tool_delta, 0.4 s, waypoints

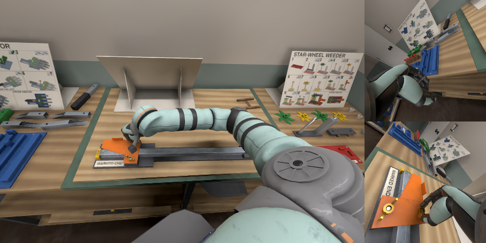R -164 487 316, 0 100 0, -83 0 56, 2, tips 4 30 102, 15 53 105, 6 36 57. L -478 405 54, 0 100 0, 69 0 -73, 32, tips 13 -17 105, 18 -61 106, 3 -62 106. Base. Head -33 44. Camera 551, 4 75 66, 100 -6 0

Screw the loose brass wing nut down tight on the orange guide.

R499500500501499520502t509498501i498499499m500501500 L500500500500500500499t500500500i500501500m500501500 B500500500 E500500
